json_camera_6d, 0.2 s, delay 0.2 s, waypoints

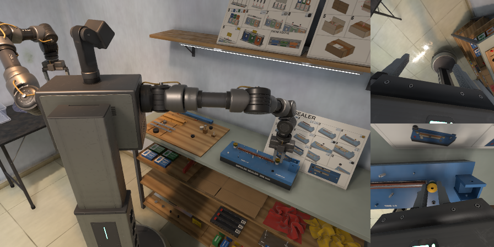R 472 182 1200, 1 86 51, 90 22 -37, 24. L -752 -251 1402, 1 86 52, 100 -2 2, 110. Base. Camera 864, -1 -86 -52
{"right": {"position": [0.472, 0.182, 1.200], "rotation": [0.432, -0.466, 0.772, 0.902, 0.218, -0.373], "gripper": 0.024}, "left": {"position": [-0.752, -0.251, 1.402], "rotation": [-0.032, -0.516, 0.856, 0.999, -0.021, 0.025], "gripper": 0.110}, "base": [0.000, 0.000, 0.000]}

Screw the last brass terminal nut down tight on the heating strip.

{"right": {"position": [0.473, 0.181, 1.199], "rotation": [0.972, -0.124, 0.201, 0.236, 0.500, -0.833], "gripper": 0.018}, "left": {"position": [-0.752, -0.251, 1.402], "rotation": [-0.032, -0.516, 0.856, 0.999, -0.022, 0.024], "gripper": 0.110}, "base": [0.000, 0.000, 0.000]}
